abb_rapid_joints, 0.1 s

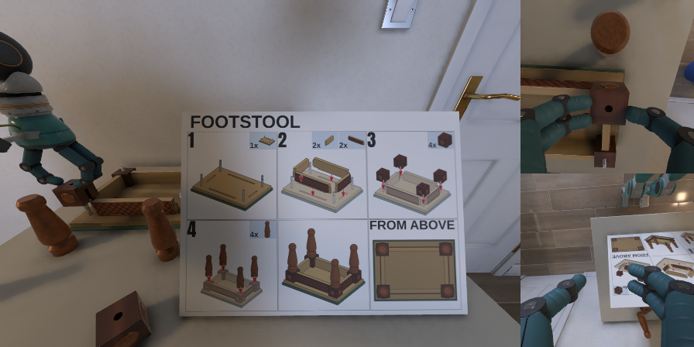R joints 88 90 -54 119 112 -102 -36, 354 -303 1113, 0 -1 -100, 0 100 -1, 51, tips 0 -35 145, 12 33 146, -12 33 146. L joints 67 68 -64 75 -92 80 113, 522 405 868, 1 -1 -100, -4 100 -1, 36, tips 0 29 130, 12 -25 131, -12 -25 131. Torso joints 483. Base. Head 0 28. Camera 199 0 1066, 88 0 -47, 0 -100 0
T_ROB_R: MoveAbsJ [88.0,89.7,-53.7,119.3,111.9,-101.5,-35.9], vmax, fine, tool0;
T_ROB_R: g_MoveTo 51.3;
T_ROB_R: Set_thumb [0.0,-35.0,145.4];
T_ROB_R: Set_index [11.5,33.3,146.4];
T_ROB_R: Set_middle [-11.5,33.3,146.4];
T_ROB_L: MoveAbsJ [67.3,67.9,-64.2,74.6,-91.9,79.5,112.6], vmax, fine, tool0;
T_ROB_L: g_MoveTo 36.4;
T_ROB_L: Set_thumb [0.0,28.8,130.3];
T_ROB_L: Set_index [11.5,-24.7,131.3];
T_ROB_L: Set_middle [-11.5,-24.7,131.2];
Set_torso [482.7];
Set_base [0.0,0.0,0.0];
Set_head [0.0,28.0];

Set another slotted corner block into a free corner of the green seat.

T_ROB_R: MoveAbsJ [88.0,89.7,-53.7,119.2,111.9,-101.5,-35.9], vmax, fine, tool0;
T_ROB_R: g_MoveTo 51.2;
T_ROB_R: Set_thumb [0.0,-35.0,145.5];
T_ROB_R: Set_index [11.5,33.7,146.5];
T_ROB_R: Set_middle [-11.5,33.7,146.5];
T_ROB_L: MoveAbsJ [67.4,67.3,-64.5,73.9,-92.3,79.9,112.5], vmax, fine, tool0;
T_ROB_L: g_MoveTo 21.8;
T_ROB_L: Set_thumb [0.0,7.0,117.5];
T_ROB_L: Set_index [11.5,-7.2,122.9];
T_ROB_L: Set_middle [-11.5,-7.6,123.9];
